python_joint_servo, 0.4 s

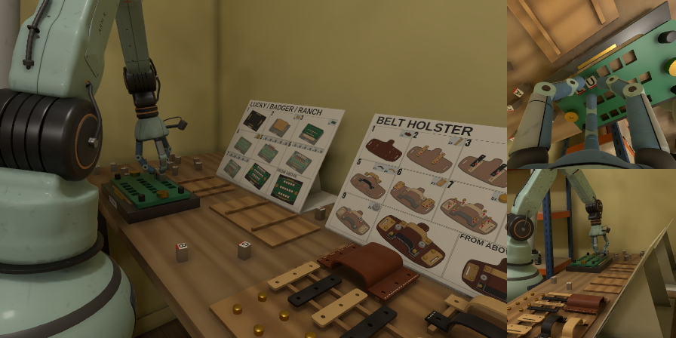R joints -56 20 116 -25 40 -134, 260 343 82, 13 -6 -99, -87 -49 -9, 23, tips 0 -21 146, 16 8 146, -17 10 146. Torso joints 259. Base. Camera -66 -531 337, 59 76 -27, 80 -60 3
arm.servo_j([-0.978, 0.352, 2.026, -0.428, 0.695, -2.347])
arm.gripper.move(0.023)
arm.move_thumb(0.000, -0.021, 0.146)
arm.move_index(0.016, 0.008, 0.146)
arm.move_middle(-0.017, 0.010, 0.146)
torso.move(0.259)
base.move(0.000, 0.000, 0.000)

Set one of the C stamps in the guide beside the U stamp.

arm.servo_j([-1.027, 0.346, 1.935, -0.354, 0.797, -1.678])
arm.gripper.move(0.030)
arm.move_thumb(0.000, -0.022, 0.146)
arm.move_index(0.020, 0.011, 0.146)
arm.move_middle(-0.020, 0.011, 0.146)
